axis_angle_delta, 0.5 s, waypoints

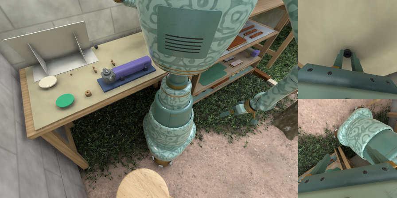R -23 -343 644, 11 44 -89, -53 78 32, 110. L 454 265 802, 1 0 -100, -4 100 0, 23. Base. Camera -634 -12 1408, 61 17 -77, 26 -97 -1

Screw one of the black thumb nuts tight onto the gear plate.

right position: 0.0 0.0 0.0
left position: -1.6 0.6 4.3; rotation: 0.47 0.43 0.77 0.3; gripper: 1.5
base: 0.0 0.0 0.0
